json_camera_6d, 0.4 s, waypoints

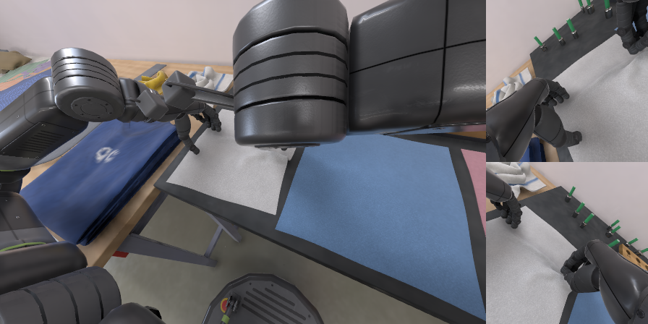R 55 -31 325, 6 53 85, 29 -82 50, 0, tips 14 54 119, 20 57 125, 4 57 124, -12 54 122, -28 55 109. L -93 -61 406, 25 59 77, -53 75 -40, 67, tips 15 -6 124, 21 -88 126, 4 -88 125, -13 -88 121, -27 -89 109. Base. Head 26 36. Camera 295, -15 -57 -80
{"right": {"position": [0.055, -0.031, 0.325], "rotation": [-0.957, -0.212, 0.199, 0.285, -0.820, 0.496], "gripper": 0.000, "thumb": [0.014, 0.054, 0.119], "index": [0.020, 0.057, 0.125], "middle": [0.004, 0.057, 0.124], "ring": [-0.012, 0.054, 0.122], "little": [-0.028, 0.055, 0.109]}, "left": {"position": [-0.093, -0.061, 0.406], "rotation": [0.809, 0.307, -0.502, -0.531, 0.749, -0.397], "gripper": 0.067, "thumb": [0.015, -0.006, 0.124], "index": [0.021, -0.088, 0.126], "middle": [0.004, -0.088, 0.125], "ring": [-0.013, -0.088, 0.121], "little": [-0.027, -0.089, 0.109]}, "base": [0.000, 0.000, 0.000], "head": [0.451, 0.620]}

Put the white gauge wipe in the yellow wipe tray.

{"right": {"position": [0.055, -0.031, 0.325], "rotation": [-0.957, -0.212, 0.199, 0.285, -0.820, 0.496], "gripper": 0.000, "thumb": [0.015, 0.044, 0.124], "index": [0.021, 0.053, 0.125], "middle": [0.004, 0.054, 0.125], "ring": [-0.012, 0.051, 0.122], "little": [-0.028, 0.052, 0.109]}, "left": {"position": [-0.092, -0.059, 0.410], "rotation": [0.809, 0.306, -0.502, -0.530, 0.749, -0.397], "gripper": 0.067, "thumb": [0.015, -0.006, 0.124], "index": [0.021, -0.088, 0.126], "middle": [0.004, -0.088, 0.125], "ring": [-0.013, -0.089, 0.121], "little": [-0.027, -0.090, 0.109]}, "base": [0.000, 0.000, 0.000], "head": [0.451, 0.621]}
